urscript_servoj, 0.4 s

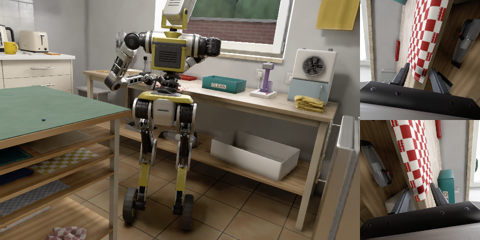R joints 80 -11 -131 88 35 -106 54, 457 -18 780, 82 -43 -38, 33 -17 93, 51. L joints 9 29 -26 102 -153 28 93, 537 139 780, 82 -43 -37, -33 17 -93, 52. Torso joints 351. Base. Camera -1514 -180 1121, 96 6 -28, 9 -99 8
servoj([1.3946, -0.1997, -2.2806, 1.5335, 0.6172, -1.8465, 0.9447]) # right
rq_move(136) # right
servoj([0.1555, 0.5053, -0.4621, 1.7774, -2.6743, 0.4889, 1.6285]) # left
rq_move(135) # left
set_torso([0.351])
set_base([0.000, 0.000, 0.0000])

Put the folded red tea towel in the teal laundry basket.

servoj([1.4086, -0.1840, -2.2758, 1.5373, 0.6138, -1.8340, 0.9330]) # right
servoj([0.1804, 0.4911, -0.4650, 1.7635, -2.6708, 0.5039, 1.6238]) # left
